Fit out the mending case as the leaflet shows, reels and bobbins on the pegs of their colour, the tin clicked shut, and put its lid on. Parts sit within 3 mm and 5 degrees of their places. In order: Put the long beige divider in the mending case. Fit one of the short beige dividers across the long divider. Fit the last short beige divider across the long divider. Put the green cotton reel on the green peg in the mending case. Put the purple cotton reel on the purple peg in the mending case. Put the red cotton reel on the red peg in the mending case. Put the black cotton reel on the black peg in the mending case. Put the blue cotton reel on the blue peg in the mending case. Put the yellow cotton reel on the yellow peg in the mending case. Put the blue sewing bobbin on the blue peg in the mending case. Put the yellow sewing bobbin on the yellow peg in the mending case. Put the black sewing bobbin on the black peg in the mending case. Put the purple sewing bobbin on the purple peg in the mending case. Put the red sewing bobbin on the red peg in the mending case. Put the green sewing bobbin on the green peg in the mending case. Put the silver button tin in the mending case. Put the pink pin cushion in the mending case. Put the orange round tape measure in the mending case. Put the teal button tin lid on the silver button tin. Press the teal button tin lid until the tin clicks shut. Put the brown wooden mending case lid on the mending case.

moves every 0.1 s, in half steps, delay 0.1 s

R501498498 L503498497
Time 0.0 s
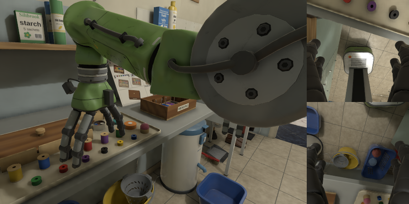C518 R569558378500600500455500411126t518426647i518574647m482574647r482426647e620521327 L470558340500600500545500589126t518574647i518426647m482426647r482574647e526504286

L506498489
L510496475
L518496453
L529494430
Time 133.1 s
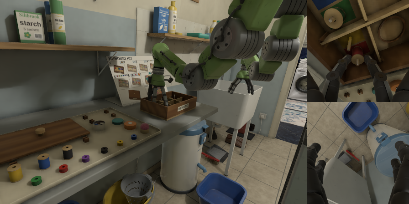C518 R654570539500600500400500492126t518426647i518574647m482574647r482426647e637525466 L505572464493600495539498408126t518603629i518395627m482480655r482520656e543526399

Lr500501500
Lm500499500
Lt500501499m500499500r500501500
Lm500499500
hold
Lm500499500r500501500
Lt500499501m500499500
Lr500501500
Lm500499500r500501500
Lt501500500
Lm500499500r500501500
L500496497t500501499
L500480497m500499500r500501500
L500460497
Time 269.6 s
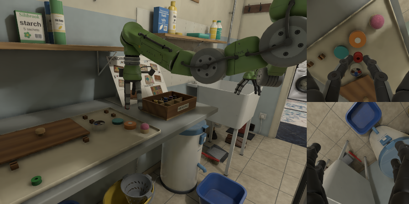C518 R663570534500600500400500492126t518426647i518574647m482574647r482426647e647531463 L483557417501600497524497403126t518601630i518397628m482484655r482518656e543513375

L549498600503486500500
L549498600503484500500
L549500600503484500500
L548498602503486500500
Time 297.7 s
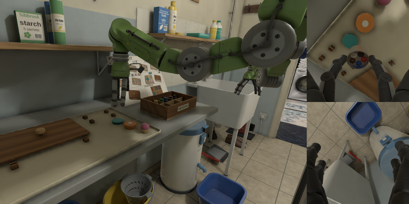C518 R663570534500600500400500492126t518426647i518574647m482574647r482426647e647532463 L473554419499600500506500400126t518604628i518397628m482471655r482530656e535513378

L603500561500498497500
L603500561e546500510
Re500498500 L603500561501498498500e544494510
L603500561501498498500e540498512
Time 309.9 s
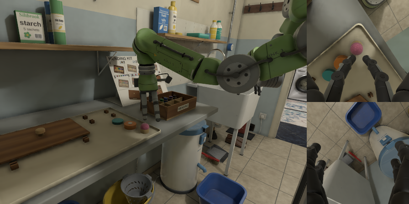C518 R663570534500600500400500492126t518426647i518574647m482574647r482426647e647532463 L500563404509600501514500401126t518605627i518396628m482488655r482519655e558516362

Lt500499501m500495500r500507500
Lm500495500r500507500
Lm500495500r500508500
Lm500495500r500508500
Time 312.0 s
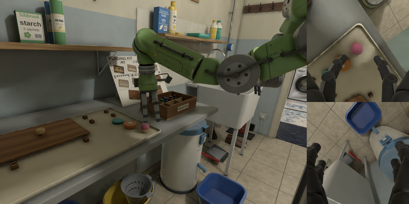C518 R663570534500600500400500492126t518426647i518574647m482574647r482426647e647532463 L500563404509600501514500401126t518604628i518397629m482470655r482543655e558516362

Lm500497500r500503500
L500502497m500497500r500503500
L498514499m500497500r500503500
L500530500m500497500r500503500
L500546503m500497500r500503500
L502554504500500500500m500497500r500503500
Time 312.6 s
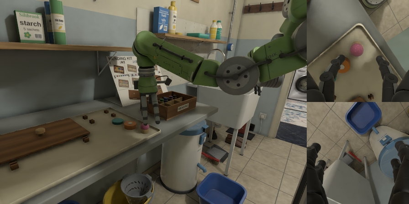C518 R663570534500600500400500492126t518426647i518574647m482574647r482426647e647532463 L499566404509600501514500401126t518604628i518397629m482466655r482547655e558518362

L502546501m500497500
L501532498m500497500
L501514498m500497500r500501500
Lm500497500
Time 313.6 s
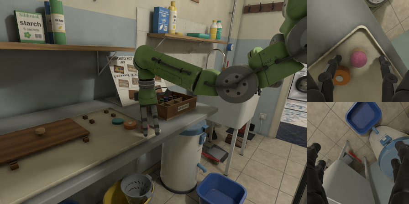C518 R663570534500600500400500492126t518426647i518574647m482574647r482426647e647532463 L500576405509600501514500401126t518604628i518397629m482460655r482552655e558523362

Lm500503500
Lm500503500r500497500
Lm500503500
Lm500503500r500497500
L500500497m500503500r500497500
Lm500503500r500497500
Lm500503500r500497500
Lm500503500r500497500
Lm500503500r500497500
Li500499499m500503500r500497500
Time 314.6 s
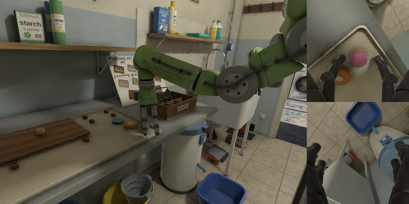C518 R663570534500600500400500492126t518426647i518574647m482574647r482426647e647532463 L500576405509600501514500401126t518604628i518397629m482469655r482542655e558523362

Lm500503500r500497500
Lm500503500r500497500
Lm500503500r500497500
Lm500503500r500497500
Lm500503500r500497500
Lm500503500r500497500
Lm500503500r500497500
Lm500503500r500497500
Lm500503500r500497500
Lm500503499r500497500
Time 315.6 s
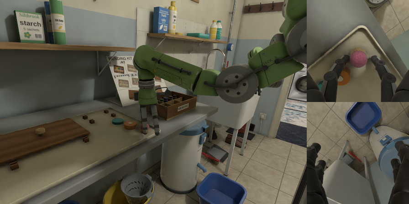C518 R663570534500600500400500492126t518426647i518574647m482574647r482426647e647532463 L500576405509600501514500401126t518604628i518396628m482476655r482535655e558523362

Lm500503499r500497500
Lm500503499r500497500
Lm500503499r500497500
Lm500503499r500497500
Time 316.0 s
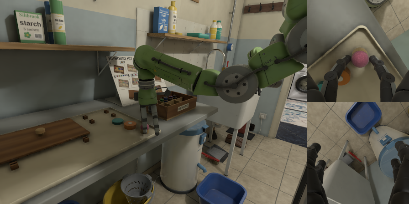C518 R663570534500600500400500492126t518426647i518574647m482574647r482426647e647532463 L500576405509600501514500401126t518604628i518396628m482479654r482532655e558523362

Lm500503499r500497500
Lm500503499r500497500
hold
Lr500497500
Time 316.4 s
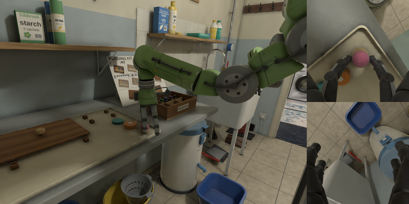C518 R663570534500600500400500492126t518426647i518574647m482574647r482426647e647532463 L500576405509600501514500401126t518604628i518396628m482481654r482531655e558523362

hold
hold
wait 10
L500482497
L500458497
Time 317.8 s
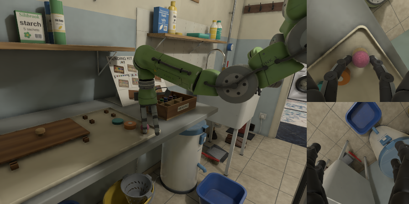C518 R663570534500600500400500492126t518426647i518574647m482574647r482426647e647532463 L500575405509600501514500401126t518604628i518396628m482481653r482531655e558523362

L503430500
L506414508
Re500502500 L520418532e494444513
L537434559e496450520
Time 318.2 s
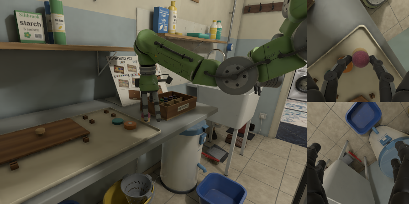C518 R663570534500600500400500492126t518426647i518574647m482574647r482426647e647532463 L500561406508600501514500401126t518604628i518396628m482481653r482531655e558517363

L550462578e496474527
L554486589e496490533
L556498593e496494536
L557500594e497498542
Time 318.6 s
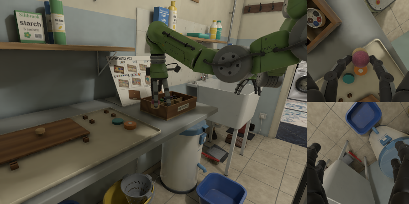C518 R663570534500600500400500492126t518426647i518574647m482574647r482426647e647532463 L511554423508600500514499401126t518604628i518396628m482481653r482531655e557511368

L559500592
L560500591
L557498591
L557498591
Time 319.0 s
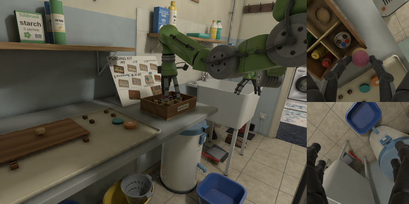C518 R663570534500600500400500492126t518426647i518574647m482574647r482426647e647532463 L522555443508600500514499401126t518604628i518396628m482481653r482531655e556511377

L556498593
L556500590
L549514579
L540528561
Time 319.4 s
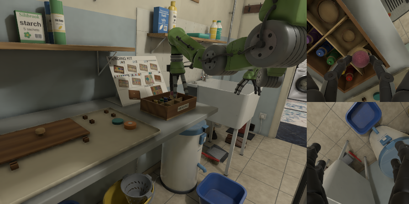C518 R663570534500600500400500492126t518426647i518574647m482574647r482426647e647532463 L534555462509600500514499401126t518604628i518396628m482481653r482531655e556510391

L522538533
L508538509
L500526497
hold
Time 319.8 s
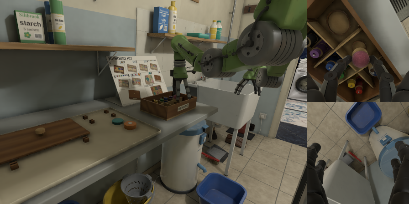C518 R663570534500600500400500492126t518426647i518574647m482574647r482426647e647533463 L538562469509600500514499401126t518604628i518396628m482481653r482531655e557513397

hold
hold
L498502499500506500500
L500508497498514499500
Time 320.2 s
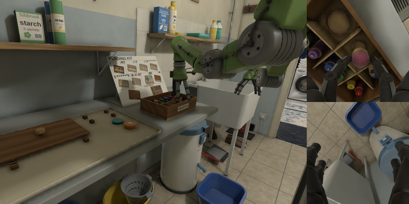C518 R663570534500600500400500492126t518426647i518574647m482574647r482426647e647532463 L538563469509600501514500401126t518604628i518396628m482481653r482531655e557514396

L500518497497518497500
L498528496496516499500
L500538497498510499500e499504504
L500542497e500510500
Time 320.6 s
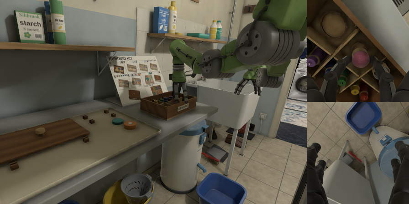C518 R663570534500600500400500492126t518426647i518574647m482574647r482426647e647532463 L537568469510599497502497400126t518604628i518396628m482481653r482531655e556514398

L501534496e501510498
L500520497
hold
hold
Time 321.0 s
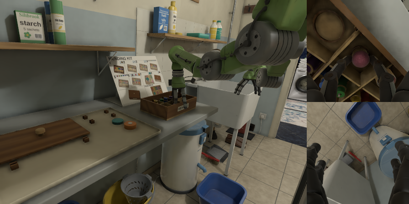C518 R663570534500600500400500492126t518426647i518574647m482574647r482426647e647533463 L537574469510599497502497400126t518604628i518396628m482481653r482531655e556516397

hold
hold
Lm500497501r500503500
Lm500499500r500501500
Lm500499500r500501500
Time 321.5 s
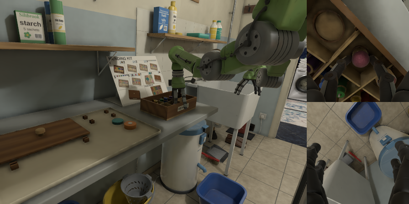C518 R663570534500600500400500492126t518426647i518574647m482574647r482426647e647533463 L537574469510599498502498400126t518604628i518396628m482480654r482532655e556516397

Lm500499500r500501500
Lm500499500
Lm500499500
Lm500499500r500501500
Lm500499500
Lm500499500r500501500
Lm500499500r500501500
Lm500499500
Lm500499500r500501500
L501496496i500501501
L501478496m500499500
L498456496r500501500
L492428491m500499500
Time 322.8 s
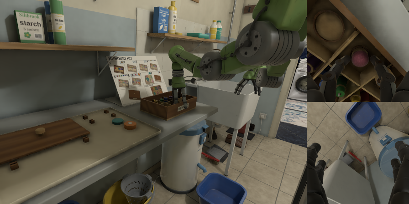C518 R663570534500600500400500492126t518426647i518574647m482574647r482426647e647533463 L538573469510599498502498400126t518604628i518397628m482477654r482534655e557515397

L484416479499500502500
L459436453500500503500m500499500r500501500
L433472427499498504500
L419494413499498504500m500499500
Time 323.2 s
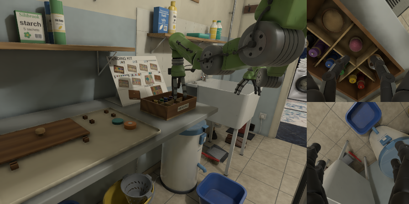C518 R663570534500600500400500492126t518426647i518574647m482574647r482426647e647533463 L533558465509600499502498400126t518604628i518397629m482476654r482534655e556511395

L416498410499498504500r500501500
L416500410499498504500m500499500e489498450
L418500411499498504500e490496453
Re500498500 L420502411499498504500m500499500r500501500e490496458
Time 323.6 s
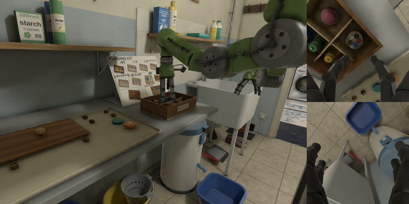C518 R663570534500600500400500492126t518426647i518574647m482574647r482426647e647532463 L517557447506600499503499400126t518604628i518397629m482476654r482535655e553512383

L419502410499498507500
L418502411m500499500
L418506411501500506500r500501500
L422522415499500504500m500499500
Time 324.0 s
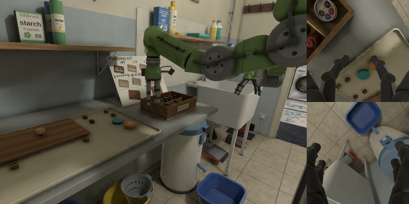C518 R664570534500600500400500492126t518426647i518574647m482574647r482426647e647532463 L500558429503600500504500400126t518604628i518397629m482475654r482536655e551511375

L430536424499498504500
L449542445m500499500r500501500
L468536463
L485522480m500499500
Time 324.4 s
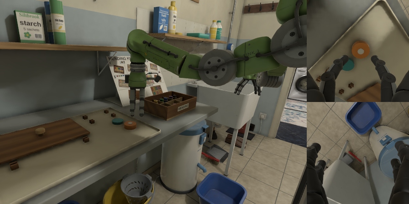C518 R663569534500600500400500492126t518426647i518574647m482574647r482426647e647532463 L486564415501600500505500400126t518604628i518397629m482474654r482536655e548514370

Lr500501500
L500500497m500499500
hold
Lm500499500r500501500
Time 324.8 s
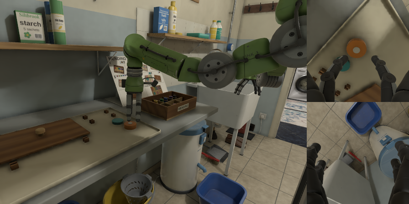C518 R663570534500600500400500492126t518426647i518574647m482574647r482426647e647532463 L485567412500600500505500400126t518604628i518397629m482473654r482537655e548516370

hold
Lm500497500r500503500
hold
Lm500497500r500503500
Lm500497500r500503500
Lm500497500r500503500
Lm500497500r500503500
Lm500497500r500503500
Lm500497500r500503500
Lm500497500r500503500
Lm500497500r500503500
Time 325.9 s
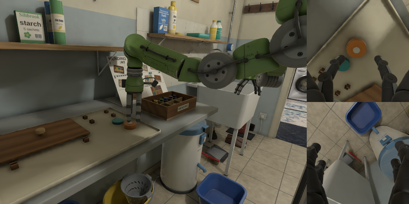C518 R663570534500600500400500492126t518426647i518574647m482574647r482426647e647532463 L485567412500600500505500400126t518604628i518397629m482465654r482545655e548516370

Lm500497500r500503500
L500502497m500497500r500503500
L501512498m500497500
L502522501m500497500
L500534503m500497500r500501500
L500540503500500503500m500497500
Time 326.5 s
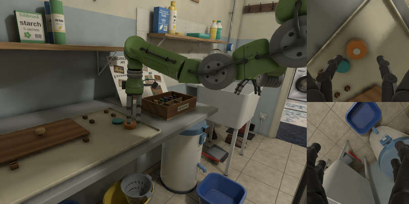C518 R663570534500600500400500492126t518426647i518574647m482574647r482426647e647532463 L485569413500600500505500400126t518604628i518397629m482461654r482548655e548517370

L503538500m500497500r500501500
L501526498m500497500
L500512497m500497500r500501500
Lm500497500
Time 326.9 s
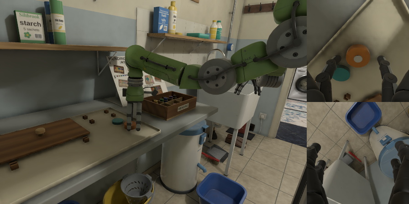C518 R663570534500600500400500492126t518426647i518574647m482574647r482426647e647532463 L485577413499600499505499400126t518604628i518397629m482458654r482550655e548520370

Lm500497500r500501500
Lm500497500
Lm500499500r500501500
Lm500503500
Lm500503500r500497500
Lm500503500
Lm500503500
Lr500497500
Lm500503500
Lm500503500r500497500
Lm500503500r500497500
Lm500503500r500497500
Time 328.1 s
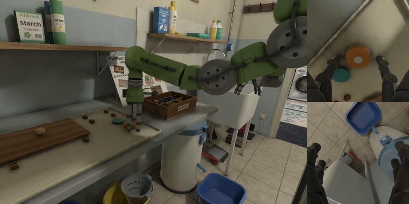C518 R663570534500600500400500492126t518426647i518574647m482574647r482426647e647532463 L485577413499600500505500400126t518604628i518397629m482461654r482545655e548520370

Lm500503500r500497500
Lm500503500r500497500
Lm500503500r500497500
Li500499499m500505500r500495500
Lr500495500
Lm500505500r500495500
Lm500505500r500495500
Lm500505500r500495500
Lm500505500r500495500
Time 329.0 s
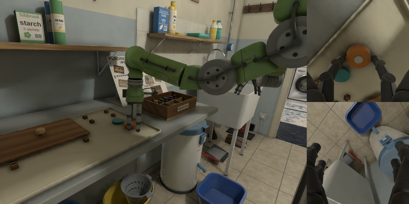C518 R663570534500600500400500492126t518426647i518574647m482574647r482426647e647532463 L485577413499600500505500400126t518604628i518396628m482470654r482535655e548520370

Lm500505499r500495500
hold
hold
Lm500504500
hold
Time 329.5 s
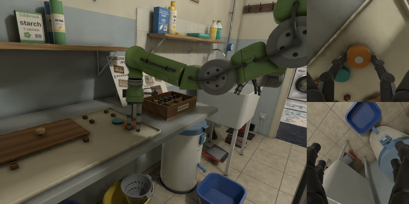C518 R663570534500600500400500492126t518426647i518574647m482574647r482426647e647532463 L485577413499600500505500400126t518604628i518396628m482471654r482534655e548520370

hold
hold
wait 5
L501482498
L501460498
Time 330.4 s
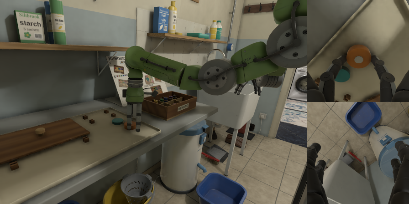C518 R663570534500600500400500492126t518426647i518574647m482574647r482426647e647532463 L485577413499600500505500400126t518604628i518396628m482471654r482534655e548520370

Re500502500 L503430500e495466503
L509412505
L528416526
L549434548
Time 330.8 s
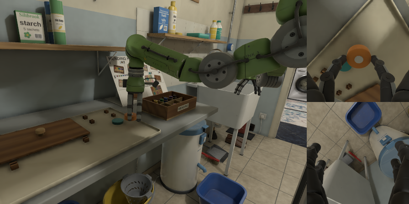C518 R663570534500600500400500492126t518426647i518574647m482574647r482426647e647532463 L485565414499600500505500400126t518604628i518396628m482471654r482534655e548514370

L567464566
L574486574
L577498576
L577498576
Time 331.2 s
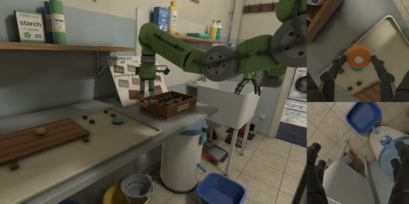C518 R663570534500600500400500492126t518426647i518574647m482574647r482426647e647532463 L498556427499600499505500400126t518604628i518396628m482471654r482534655e551511374

L580500576
L580500576
L578498575
L577498576e513494544
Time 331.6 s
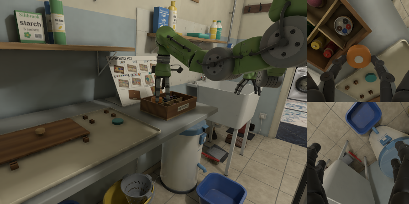C518 R663570534500600500400500492126t518426647i518574647m482574647r482426647e647532463 L514556444499600499505499400126t518604628i518396628m482471654r482534655e555512381

L577498576e513492547
L577498576e515490551
L577498576
L577498576
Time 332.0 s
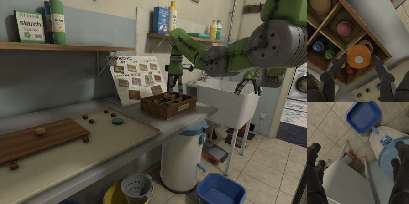C518 R663570534500600500400500492126t518426647i518574647m482574647r482426647e647533463 L530556460499600499505499400126t518604628i518396628m482471654r482534655e557511390

L578498575
L577500574
L566512565
L552528550
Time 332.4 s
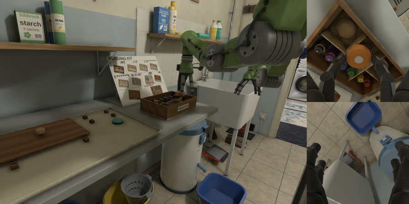C518 R663570534500600500400500492126t518426647i518574647m482574647r482426647e647533463 L546556476499600499505499400126t518604628i518396628m482471654r482534655e562508403

L530538527
L509538508
L497524497
hold
